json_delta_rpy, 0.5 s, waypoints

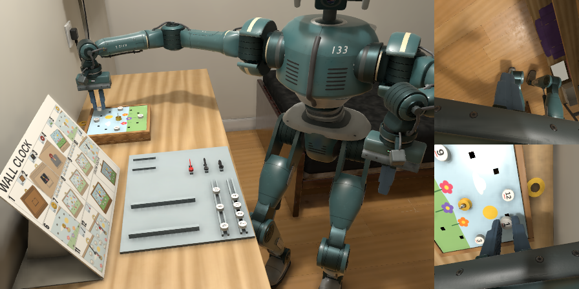R 280 -728 77, 0 0 -100, 60 -80 0, 18. L 421 260 148, -1 0 -100, -8 -100 0, 0. Base. Camera 1197 288 690, -74 -43 -52, -48 87 -3

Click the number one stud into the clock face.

{"right": {"position": {"x": 0.0, "y": -0.9, "z": -7.8}, "rotation": {"roll": -0.3, "pitch": 0.0, "yaw": 0.1}, "grip": 0.00}, "left": {"position": {"x": 0.1, "y": 0.1, "z": -0.2}}}
